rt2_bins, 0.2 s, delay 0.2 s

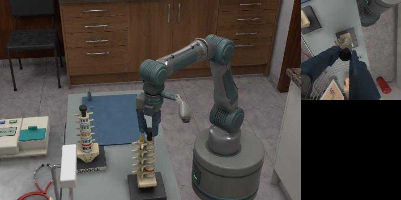R 426 320 1140, -1 0 -100, -83 56 0, 30. Base. Camera 614 1538 2044, -12 -84 -53, -99 14 0

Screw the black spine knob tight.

0 132 129 128 129 129 47 196 128 128 128
